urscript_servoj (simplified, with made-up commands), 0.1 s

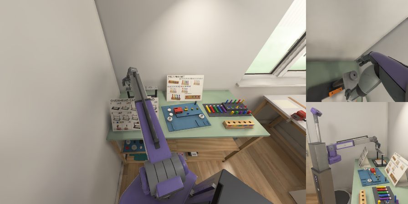R joints 32 96 255 21 -65 -36, 784 -368 1054, 0 0 -100, 100 1 0, 84, tips 15 0 122, 24 99 120, 6 98 123, -9 31 79, -18 32 70. Torso joints 683. Base. Head -49 44. Camera 11 108 1667, 48 -54 -69, -75 -66 0
servoj([0.5530, 1.6703, 0.255, 0.3624, -1.1301, -0.6265])
rq_move(25)
set_thumb([0.015, 0.000, 0.122])
set_index([0.024, 0.099, 0.120])
set_middle([0.006, 0.098, 0.123])
set_ring([-0.009, 0.031, 0.079])
set_little([-0.018, 0.032, 0.070])
set_torso([0.683])
set_base([0.000, 0.000, 0.0000])
set_head([-0.8472, 0.7594])

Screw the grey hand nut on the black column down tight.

servoj([0.5530, 1.6616, 0.255, 0.3637, -1.1217, -0.6299])
rq_move(46)
set_thumb([0.015, 0.005, 0.122])
set_index([0.024, 0.097, 0.122])
set_middle([0.006, 0.094, 0.123])
set_ring([-0.009, 0.031, 0.078])
